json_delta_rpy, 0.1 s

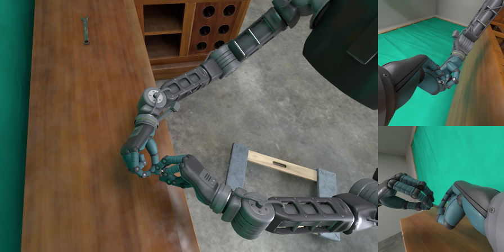R 735 -96 1055, 26 87 -42, 82 3 58, 0, tips 18 35 106, 20 50 107, 6 45 63, -10 43 56. L 706 -79 1080, 58 -58 -57, 15 76 -63, 5, tips 15 -36 124, 24 -56 125, 6 -56 125, -10 -43 56. Base. Camera 827 66 1629, -40 -33 -85, -78 62 13

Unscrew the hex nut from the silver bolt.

{"left": {"rotation": {"roll": -3.6, "pitch": 3.9, "yaw": 3.3}, "grip": 0.00}}
